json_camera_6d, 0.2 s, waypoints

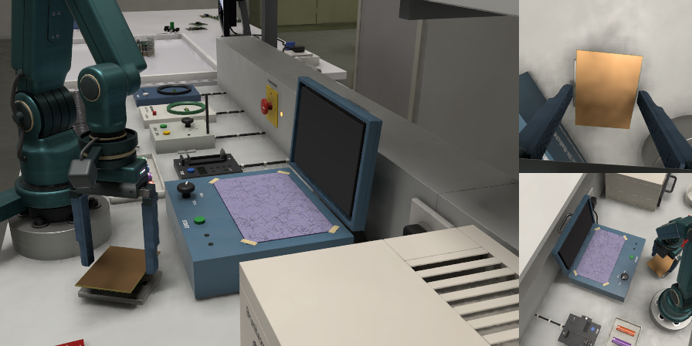R -185 114 737, -1 93 36, -98 -8 19, 80. Camera 1181, 0 -92 -39
{"arm": {"position": [-0.185, 0.114, 0.737], "rotation": [-0.205, 0.346, -0.916, -0.979, -0.081, 0.189], "gripper": 0.080}}

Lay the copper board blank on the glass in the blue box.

{"arm": {"position": [-0.184, 0.117, 0.738], "rotation": [-0.205, 0.346, -0.916, -0.979, -0.081, 0.189], "gripper": 0.080}}
